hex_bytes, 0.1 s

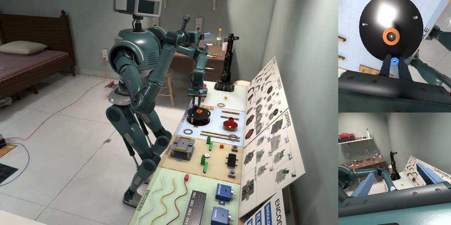R 138 254 1230, 55 7 83, 83 -9 -55, 110. L 176 701 1335, 0 100 0, -99 0 11, 20. Base. Camera 1547, 1 49 87, 100 -2 0

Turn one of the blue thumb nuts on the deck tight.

80080080080080080000080580480080080FAA8E72800800800
